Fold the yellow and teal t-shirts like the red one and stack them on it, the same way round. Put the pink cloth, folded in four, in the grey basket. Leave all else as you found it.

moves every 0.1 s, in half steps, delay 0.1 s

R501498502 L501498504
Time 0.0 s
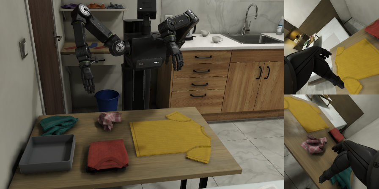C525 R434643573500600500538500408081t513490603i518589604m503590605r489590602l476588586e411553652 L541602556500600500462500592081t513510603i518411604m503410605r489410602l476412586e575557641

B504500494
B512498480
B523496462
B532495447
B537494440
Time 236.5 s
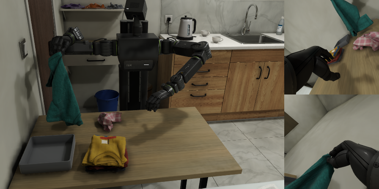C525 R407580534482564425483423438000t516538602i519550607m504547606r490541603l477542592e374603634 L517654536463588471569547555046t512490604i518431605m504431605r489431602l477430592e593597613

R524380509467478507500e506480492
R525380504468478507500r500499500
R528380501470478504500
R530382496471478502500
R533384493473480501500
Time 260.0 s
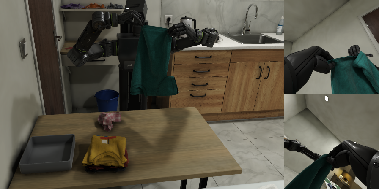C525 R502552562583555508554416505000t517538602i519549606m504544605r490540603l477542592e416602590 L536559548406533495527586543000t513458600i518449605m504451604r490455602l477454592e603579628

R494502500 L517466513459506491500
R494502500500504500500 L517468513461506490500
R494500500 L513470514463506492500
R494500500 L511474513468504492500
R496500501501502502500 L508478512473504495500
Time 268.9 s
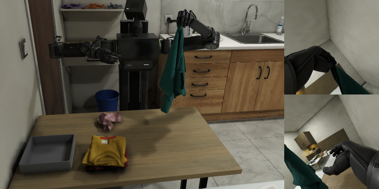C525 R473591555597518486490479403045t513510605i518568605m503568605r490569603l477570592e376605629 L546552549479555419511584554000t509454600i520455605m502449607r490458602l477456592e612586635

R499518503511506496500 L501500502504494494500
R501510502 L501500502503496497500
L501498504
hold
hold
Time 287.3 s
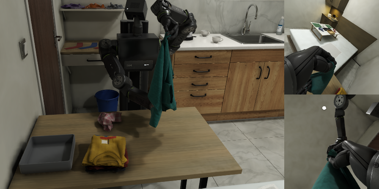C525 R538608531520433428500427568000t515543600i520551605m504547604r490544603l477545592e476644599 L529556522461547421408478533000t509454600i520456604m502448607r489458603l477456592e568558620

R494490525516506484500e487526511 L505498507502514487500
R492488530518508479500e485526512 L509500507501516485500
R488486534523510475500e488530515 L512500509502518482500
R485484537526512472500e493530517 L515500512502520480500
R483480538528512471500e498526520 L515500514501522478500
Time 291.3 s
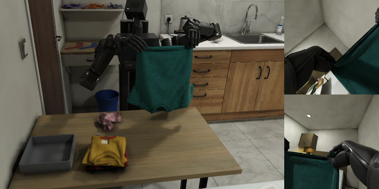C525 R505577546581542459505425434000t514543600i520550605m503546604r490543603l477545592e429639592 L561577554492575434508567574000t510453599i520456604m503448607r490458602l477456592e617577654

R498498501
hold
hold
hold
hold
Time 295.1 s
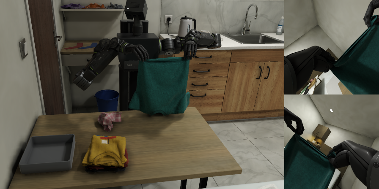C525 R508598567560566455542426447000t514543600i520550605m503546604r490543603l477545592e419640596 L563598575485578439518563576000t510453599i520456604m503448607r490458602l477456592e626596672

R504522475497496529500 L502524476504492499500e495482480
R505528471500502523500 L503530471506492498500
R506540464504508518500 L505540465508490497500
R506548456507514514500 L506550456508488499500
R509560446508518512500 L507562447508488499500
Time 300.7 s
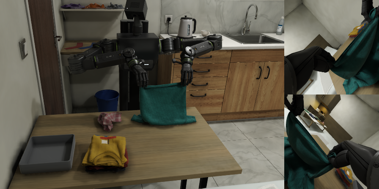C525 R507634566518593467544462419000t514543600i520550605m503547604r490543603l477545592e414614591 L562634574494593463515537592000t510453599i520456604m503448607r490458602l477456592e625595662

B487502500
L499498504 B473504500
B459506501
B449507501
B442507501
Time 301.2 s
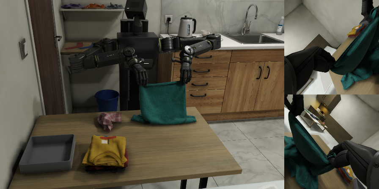C525 R507634576518593467544462419000t514543600i520550605m503547604r490543603l477545592e414614601 L562634584494593464515537592000t510453599i520456604m503448607r490458602l477456592e625595673

B439508501
B440508501
B445508501
B453506501
B464505501
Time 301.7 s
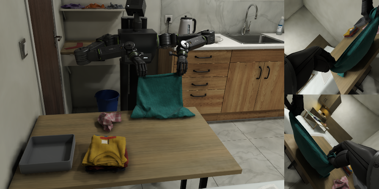C525 R507634608518593467545462419000t514543600i520550605m503547604r490543603l477545592e414614632 L562634617494593463515537592000t510453599i520456604m503448607r490458602l477456592e624595704

B477503501
hold
hold
hold
hold
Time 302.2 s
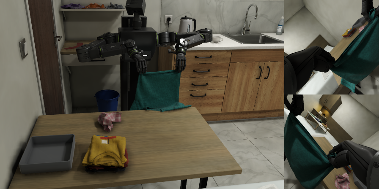C525 R507634619518593467545462419000t514543600i520550605m503547604r490543603l477545592e414614642 L562634627494593463514537592000t510453599i520456604m503448607r490458602l477456592e624595715

hold
hold
hold
hold
hold
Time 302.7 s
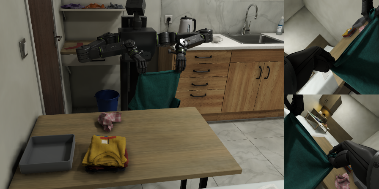C525 R507634619518593467545462419000t514543600i520550605m503547604r490543603l477545592e414614642 L562634627494593463514537592000t510453599i520456604m503448607r490458602l477456592e624595715

L499498503
hold
hold
hold
hold
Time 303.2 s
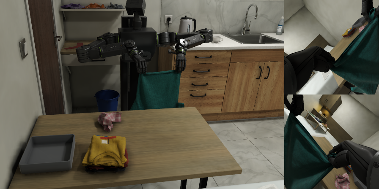C525 R507634619518593467545462419000t514543600i520550605m503547604r490543603l477545592e414614642 L562634627494593463514537592000t510453599i520456604m503448607r490458602l477456592e624595715

hold
hold
hold
hold
hold
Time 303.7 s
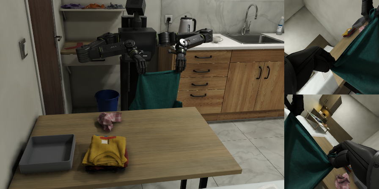C525 R507634618518593467545462419000t514543600i520550605m503547604r490543603l477545592e414614642 L562634627494593463514537592000t510453599i520456604m503448607r490458602l477456592e624595715

hold
hold
hold
hold
hold
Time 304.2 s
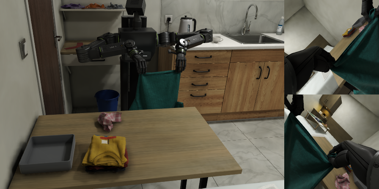C525 R507634618518593467545462419000t514543600i520550605m503547604r490543603l477545592e414614642 L562634627494593463514537592000t510453599i520456604m503448607r490458602l477456592e624595715

hold
hold
hold
hold
hold
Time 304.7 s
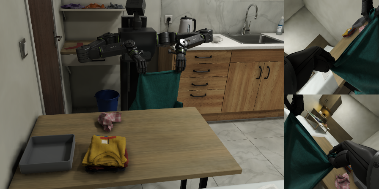C525 R507634618518593467545462419000t514543600i520550605m503547604r490543603l477545592e414614642 L562634627494593463514537592000t510453599i520456604m503448607r490458602l477456592e624595715

hold
hold
hold
hold
hold
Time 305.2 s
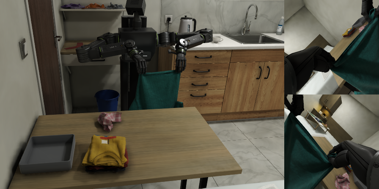C525 R507634618518593467545462419000t514543600i520550605m503547604r490543603l477545592e414614642 L562634627494593463514537592000t510453599i520456604m503448607r490458602l477456592e624595715

hold
hold
hold
hold
hold
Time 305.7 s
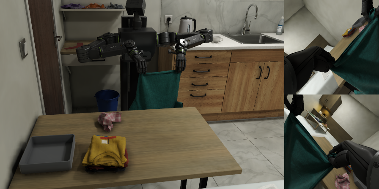C525 R507634618518593467545462419000t514543600i520550605m503547604r490543603l477545592e414614642 L562634627494593463514537592000t510453599i520456604m503448607r490458602l477456592e624595715

hold
hold
hold
hold
hold
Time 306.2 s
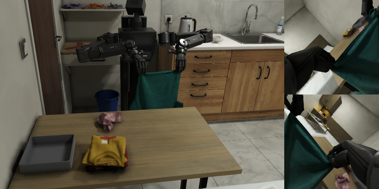C525 R507634618518593467545462419000t514543600i520550605m503547604r490543603l477545592e414614642 L562634627494593463514537592000t510453599i520456604m503448607r490458602l477456592e624595715

hold
hold
hold
R496494501 L496494501
R494490502497500499500e494484502 L494490502498498501500
R490482501495500498500e482474504 L490482501496498501500
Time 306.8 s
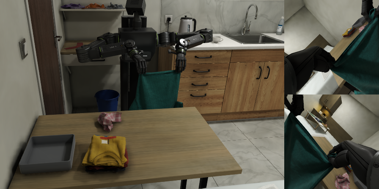C525 R507634618518593467545462419000t514543600i520550605m503547604r490543603l477545592e414614642 L562634627494593463514537592000t510453599i520456604m503448607r490458602l477456592e624595715

R484474501494498496500e478466510 L485474501492496501500
R477464500492496494500e467460516 L478464499490494501500
R472456499490496495500e460452520 L472454499487492500500
R471456497490496495500 L472454499487492500500
R474460498492496494500 L475460500490494501500
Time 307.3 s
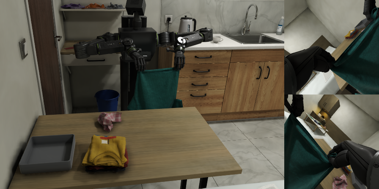C525 R504629618521591463545458421000t514543600i520550605m503547604r490543603l477545592e409607644 L559629627495591459511541590000t510453599i520456604m503448607r490458602l477456592e623593713

R480470498494498496500 L483470500492496501500
R487478500 L487478500494498500500
R492488501497500499500
hold
R499496503
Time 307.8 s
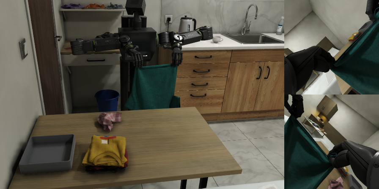C525 R501623617524588460545453424000t514543600i520550605m503547604r490543603l477545592e404604647 L556623626496589454508546588000t510453599i520456604m503448607r490458602l477456592e622590710

hold
hold
hold
hold
hold
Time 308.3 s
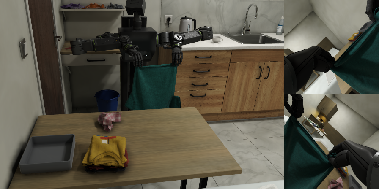C525 R501623617524588460545453424000t514543600i520550605m503547604r490543603l477545592e404604647 L556623626496588454508547588000t510453599i520456604m503448607r490458602l477456592e622590710

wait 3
B502500500
B510500500
B523499500
B535499500
B544499500
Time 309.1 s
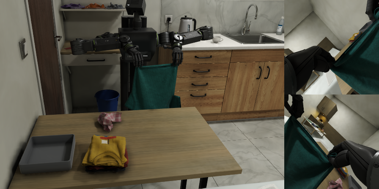C525 R502622614524588459545453424000t514543600i520550605m503547604r490543603l477545592e405604643 L556622623496588453508547588000t510453599i520456604m503448607r490458602l477456592e623590706

B548499500
B547499500
B541499499
B530499499
B515500500
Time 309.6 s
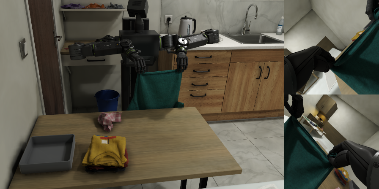C525 R505623589524588460545453424000t514543600i520550605m503547604r490543603l477545592e408604619 L560623597496589454508546588000t510453599i520456604m503448607r490458602l477456592e626590682

hold
hold
hold
hold
hold
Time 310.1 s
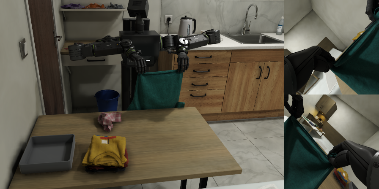C525 R505622587524588459545453424000t514543600i520550605m503547604r490543603l477545592e409604616 L560622596496588453508547588000t510453599i520456604m503448607r490458602l477456592e627590679

hold
hold
hold
hold
hold
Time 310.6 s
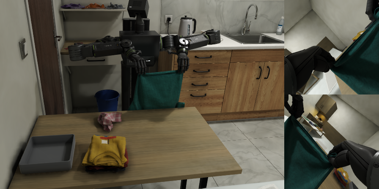C525 R505623586524588460545453424000t514543600i520550605m503547604r490543603l477545592e409604616 L560623595496588454508547588000t510453599i520456604m503448607r490458602l477456592e626590679

hold
hold
hold
hold
hold
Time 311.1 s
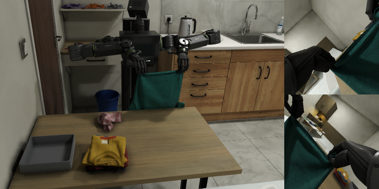C525 R505623586524588460545453424000t514543600i520550605m503547604r490543603l477545592e409604616 L560623595496588454508547588000t510453599i520456604m503448607r490458602l477456592e626590679

hold
hold
hold
hold
hold
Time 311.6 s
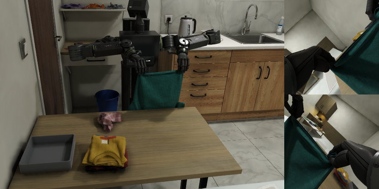C525 R505623586524588460545453424000t514543600i520550605m503547604r490543603l477545592e409604616 L560623595496588454508547588000t510453599i520456604m503448607r490458602l477456592e626590679

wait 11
R499500498 L499500498
R501502491500502500500 L501500491
R502504482 L502502482502498499500
R505506473500504500500 L505506473502496499500
R507508459503506501500 L508510461
R510512450503508501500 L510512450503494501500
